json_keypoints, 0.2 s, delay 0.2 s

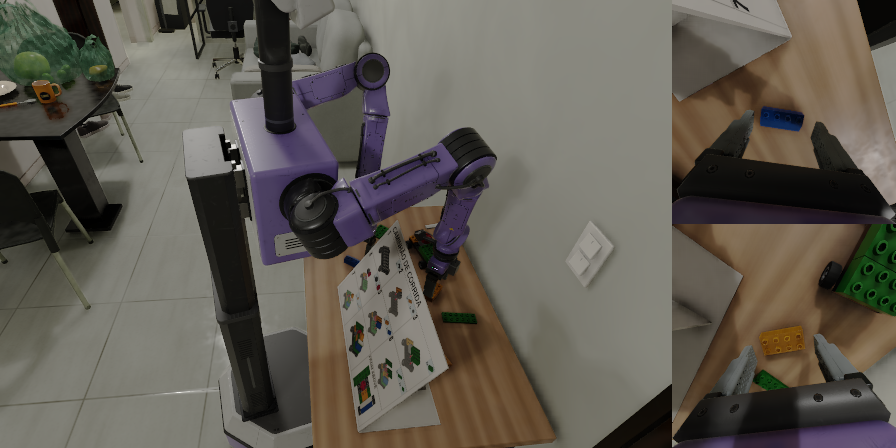R 456 -143 46, 0 0 -100, 84 55 0, 80. L 269 44 46, -13 -11 -99, -65 76 0, 80. Base. Camera -88 -759 934, 25 71 -66, 95 -31 3
{"right": {"points": [456.0, -143.0, 165.7, 414.4, -170.5, 45.6, 498.3, -115.6, 45.8]}, "left": {"points": [284.7, 57.5, 163.9, 236.8, 82.3, 45.5, 301.7, 5.7, 45.8]}, "base": [0.0, 0.0, 0.000]}

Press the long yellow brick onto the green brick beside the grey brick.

{"right": {"points": [454.5, -143.4, 154.2, 412.9, -170.8, 34.1, 496.8, -116.0, 34.3]}, "left": {"points": [284.5, 57.2, 163.6, 236.7, 82.1, 45.2, 301.6, 5.4, 45.5]}, "base": [0.0, 0.0, 0.001]}
